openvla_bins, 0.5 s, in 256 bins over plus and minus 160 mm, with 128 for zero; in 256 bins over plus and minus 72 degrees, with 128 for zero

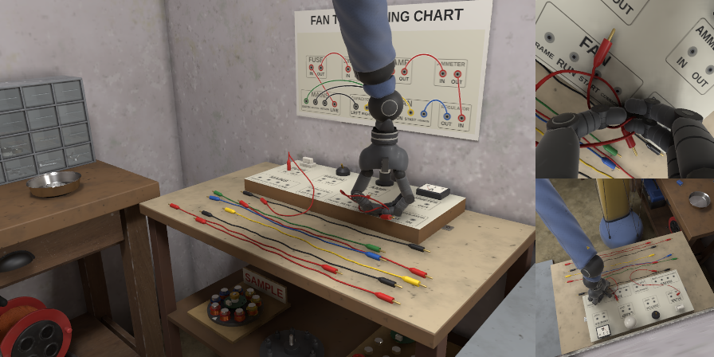R 275 85 1131, 4 95 32, 99 1 -16, 0, tips 0 -9 156, 15 9 159, -15 10 159. Base. Camera 496, -4 -95 -32

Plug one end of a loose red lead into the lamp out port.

128 119 127 133 128 127 0 128 129 128 128 127 128 128 127 128 128 128 128
